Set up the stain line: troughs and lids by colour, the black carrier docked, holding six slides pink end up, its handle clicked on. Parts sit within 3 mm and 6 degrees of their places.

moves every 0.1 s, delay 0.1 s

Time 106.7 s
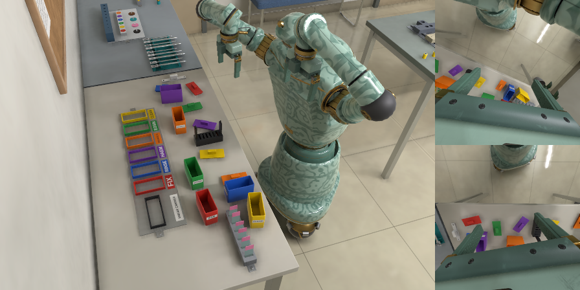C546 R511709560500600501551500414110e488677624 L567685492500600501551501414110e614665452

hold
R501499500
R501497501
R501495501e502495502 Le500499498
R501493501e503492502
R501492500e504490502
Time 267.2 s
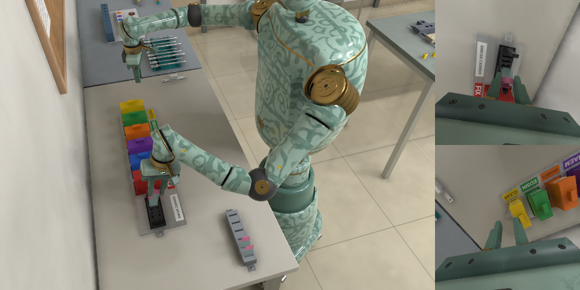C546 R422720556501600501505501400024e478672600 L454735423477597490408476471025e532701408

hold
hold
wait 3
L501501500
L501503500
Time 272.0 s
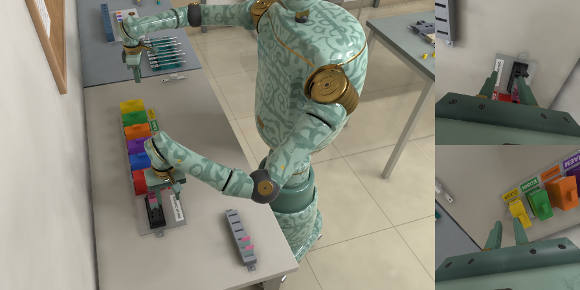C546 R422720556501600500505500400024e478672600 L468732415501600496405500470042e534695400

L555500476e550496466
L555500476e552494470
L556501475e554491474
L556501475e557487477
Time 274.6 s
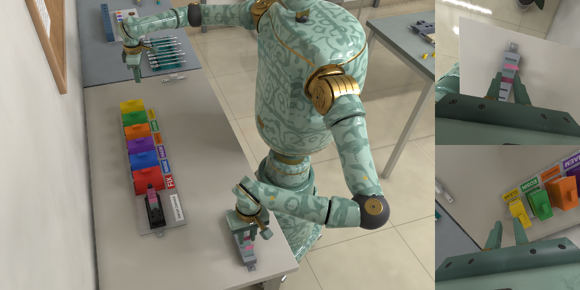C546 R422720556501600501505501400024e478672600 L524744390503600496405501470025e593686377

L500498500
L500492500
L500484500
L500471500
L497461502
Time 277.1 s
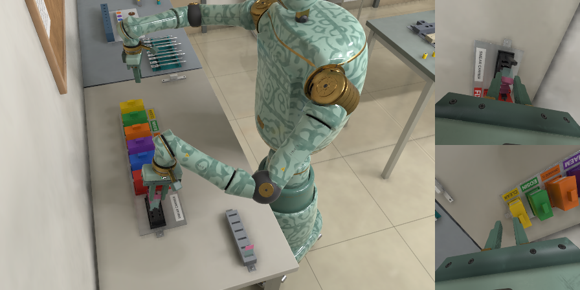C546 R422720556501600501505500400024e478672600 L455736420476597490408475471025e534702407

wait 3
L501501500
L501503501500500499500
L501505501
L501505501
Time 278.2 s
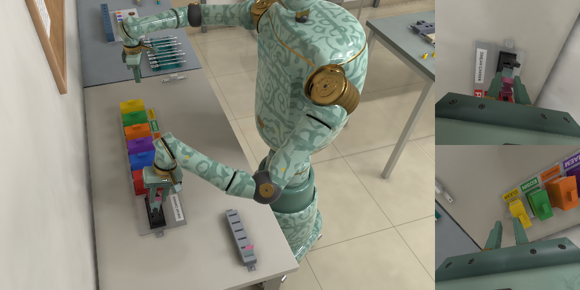C546 R422720556501600501505500400024e478672600 L456739420477597490407475471025e535703407

L499501500502500494500
L497501500502500493500
L497501499502500493500
L497501499502500494500
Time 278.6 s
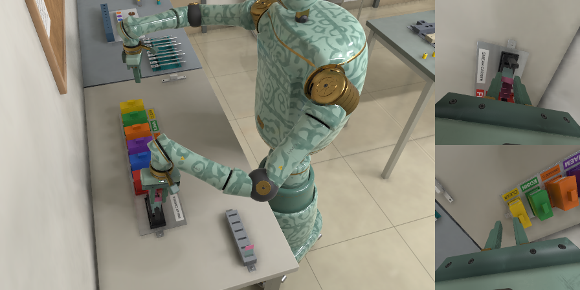C546 R421720556501600501505501400024e478672600 L455739420485599493406483470025e531701409

L498502500502500495500
L498503499501500495500
L498503499501500495500
L498504499501500495500
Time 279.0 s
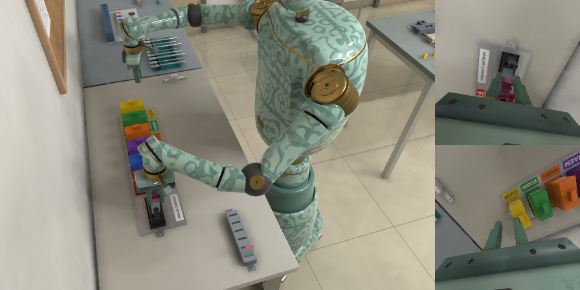C546 R422720556501600501505501400024e478672600 L454741419493600495405492470025e527698411

L498504499501500496500
L499504500501500496500
L499504500501500497500
L499505500501500498500
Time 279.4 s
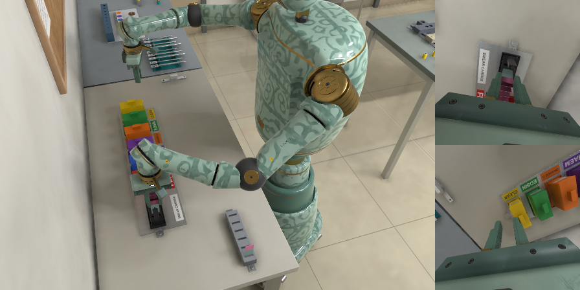C546 R422720556501600501505501400024e478672600 L453742419499600497405498470025e524696414

L500505500501500498500
hold
hold
hold
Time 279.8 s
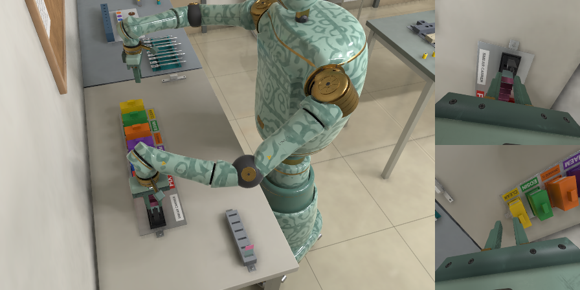C546 R422720556501600501505501400024e478672600 L452744419502600498405501470025e522695415

L500500500500500500510
hold
hold
L501499500
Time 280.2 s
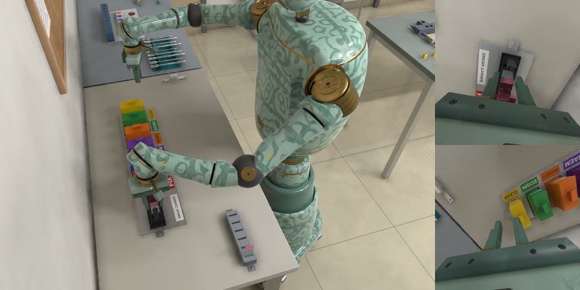C546 R422720556501600501505500400024e478672600 L452745419502600498405501470035e522695415

L501496500
L501490500
L505480498
L514471493
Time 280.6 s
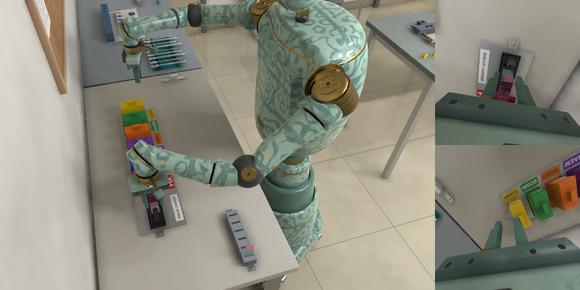C546 R422720556501600501505500400024e478672600 L452742419502600498405501470035e522694415

L527469486500500500507
L541477479
L551488474e541497451
L555497473500500499500
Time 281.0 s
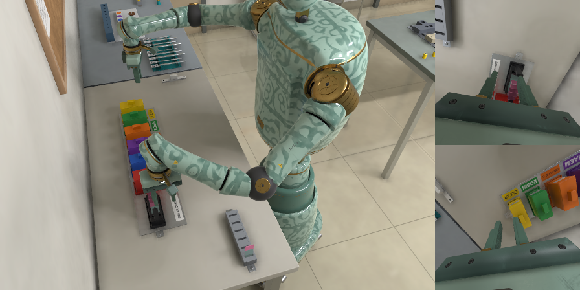C546 R422720556501600500505500400024e478672600 L465731413501600497405500470042e530695404

L556501473
L556503473500500499500
L556504473
L556504473e557494477
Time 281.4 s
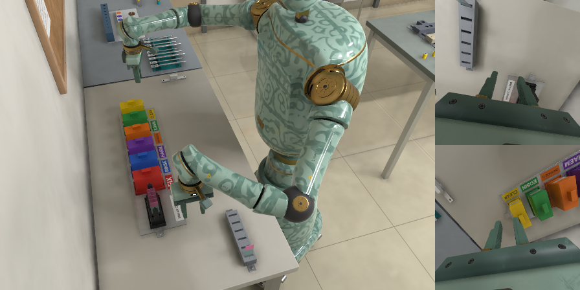C546 R422720556501600500505500400024e478672600 L485731403501600497405500470042e551693387

L556504473500499499500e558490481
L557505472e560484483
L555506473e559478486
L550508475500500499500
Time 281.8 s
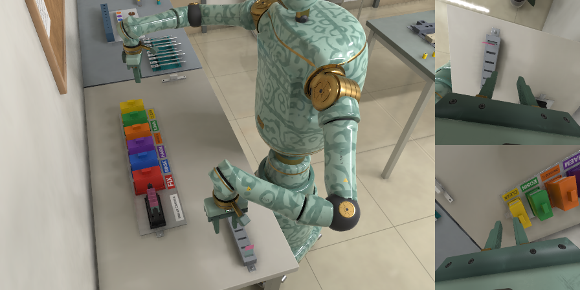C546 R422720556501600500505500400024e478672600 L511733391501600496405500470042e576689378

L540508480499500499500
L526509487
L513507493
L505504497
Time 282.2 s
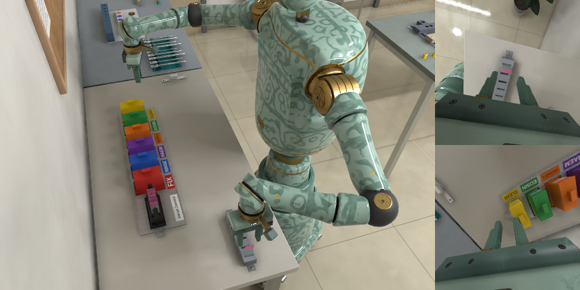C546 R422720556501600500505500400024e478672600 L525736384502600495404501470042e594679375

hold
hold
hold
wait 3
L501507500
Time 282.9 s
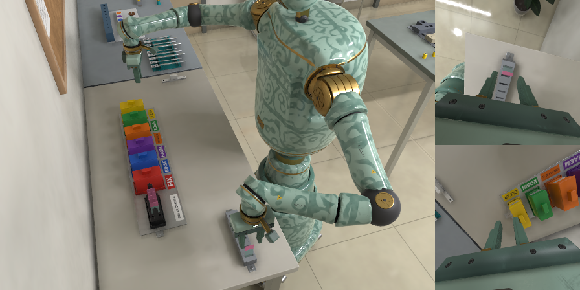C546 R422720556501600501505501400024e478672600 L526737384503600495404501470042e596678375

L501514499
L501518500501501500500
L501517500
L501511500
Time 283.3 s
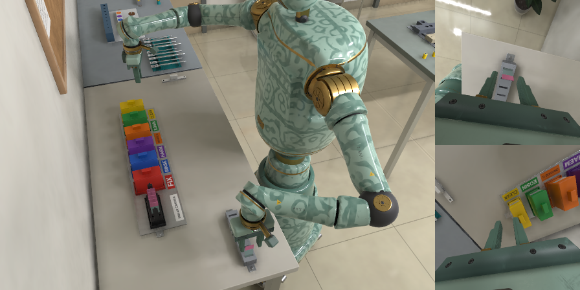C546 R422720556501600501505501400024e478672600 L526742383503600496404501471042e596681376

L500504501500500501480
L500500500
hold
hold
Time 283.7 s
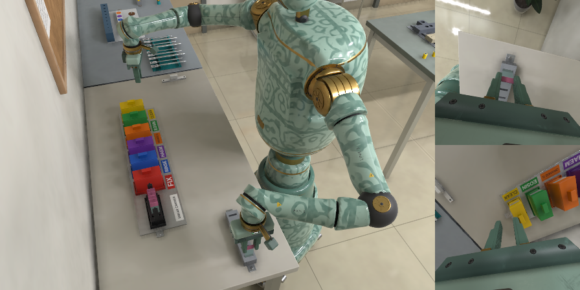C546 R422720556501600501505500400024e478672600 L526744383502600496404500471025e596683377

L500498500
L500492500e499498499
L500484500e499492497
L500472500e499482493
L496462502e495477491
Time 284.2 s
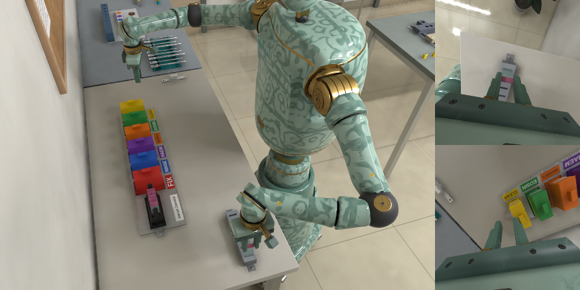C546 R422720556501600501505501400024e478672600 L526741383502600496404501471025e596682376

L482460510500500501500e481493494
L465462518499500503500e465512499
L454468523499500505500e452521503
L449471525499501506500e446517506
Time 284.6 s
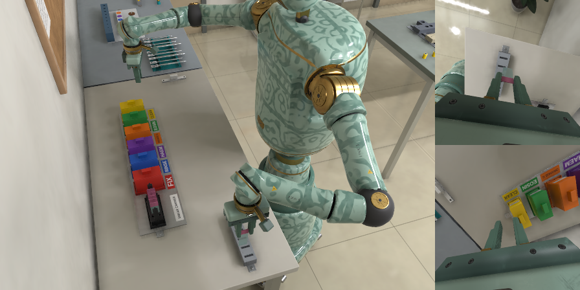C546 R422720556501600501505501400024e478672600 L519726387500600495404498471025e589679374

L448473526499501506500e443511508
L448473527498500506500e442504511
L449474526498500506500e444500513
L448474526499500506500
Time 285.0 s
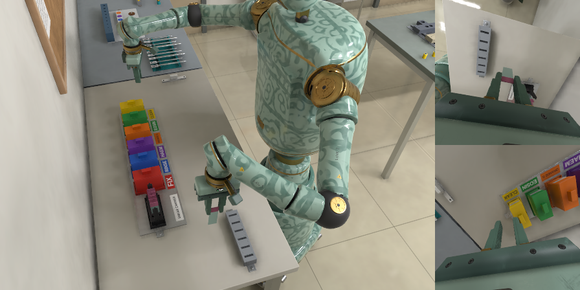C546 R422720556501600501505501400024e478672600 L498715397492599493405490471025e565684377

L448477526499500506500e450490517
L447482526499500507500e453491521
L449497526499500507500e459505528
L452514525499500507500e466521534
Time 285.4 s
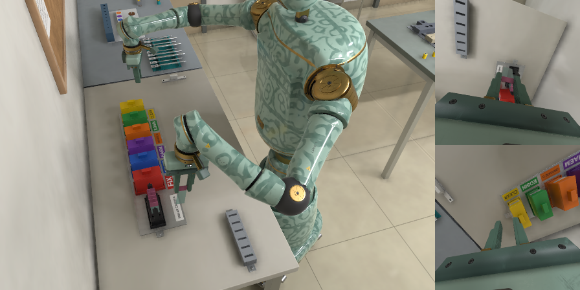C546 R421720556501600501505501400024e478672600 L475706408484598491406482471025e543680384

L462534520499500505500e480533535
L474549513500500504500
L486553507500500503500
L493549503
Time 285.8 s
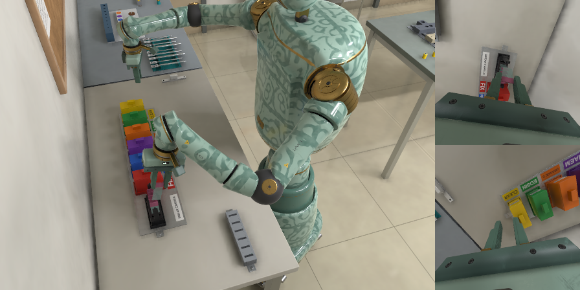C546 R421720556501600501505501400024e478672600 L460715415479597490407477471025e533691398

L498538500
L500528500
L501516499
L501506499500500501500
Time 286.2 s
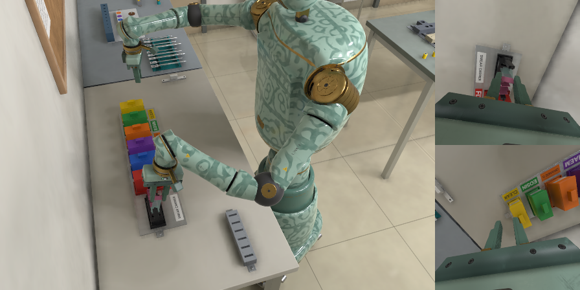C546 R421720556501600501505500400024e478672600 L456734417477597490408475471025e535699402

hold
hold
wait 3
L501500500
L501502500
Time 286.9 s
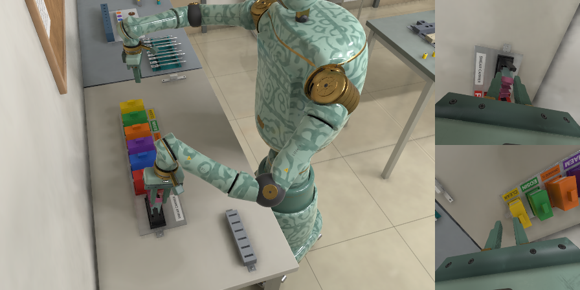C546 R422720556501600501505500400024e478672600 L456736417476597490408474471025e536700403

L500505501500500499500
L500506501
L500505500
L502504500
